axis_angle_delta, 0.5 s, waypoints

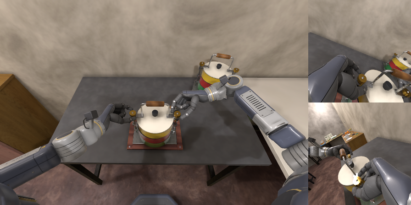R 439 -96 956, -67 57 -47, 65 76 0, 18, tips 15 24 124, 15 70 126, 6 44 74, -10 40 66, -21 39 59. L 437 92 955, 29 -84 -47, -94 -33 1, 20, tips 15 -23 124, 16 -71 125, 6 -44 74, -10 -40 66, -21 -39 60. Base. Head 0 50. Camera 110 0 1415, 64 0 -77, 0 -100 0

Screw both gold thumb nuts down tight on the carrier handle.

right position: -0.1 0.0 0.0; rotation: 0.01 1.00 0.03 0.5; gripper: 0.0; thumb: 0.1 1.5 -0.4; index: 0.1 -1.6 -0.4; middle: 0.0 0.0 0.0; ring: 0.0 0.0 0.0; little: 0.0 0.0 -0.1
left position: 0.1 -0.1 0.1; rotation: 0.77 -0.64 -0.04 0.7; gripper: 1.5; thumb: 0.0 -0.1 0.0; index: 0.0 0.6 0.0; middle: 0.0 0.0 0.0; ring: 0.0 0.0 -0.1; little: 0.0 0.0 0.0
base: 0.0 0.0 0.0
head: -0.1 0.0
